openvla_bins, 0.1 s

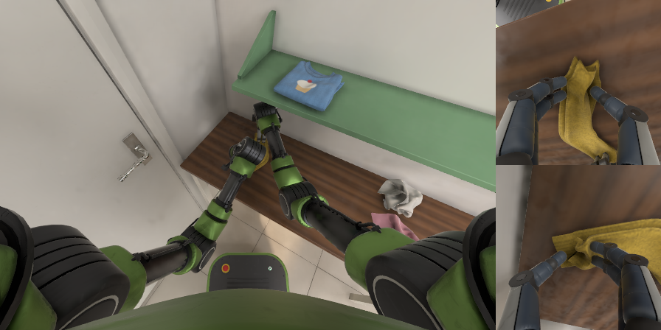R 65 -144 913, 0 52 85, -5 85 -52, 34, tips 0 -26 145, 12 25 146, -12 25 147. L -33 27 811, 0 53 85, -62 -66 41, 34, tips 0 26 145, 12 -25 146, -12 -25 146. Base. Camera 1531, 0 -52 -85

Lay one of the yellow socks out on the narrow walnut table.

127 128 126 128 128 128 46 128 127 126 128 130 127 128 130 127 128 125 124 128 128 128 69 128 128 128 128 128 128 128 128 128 128 128 128
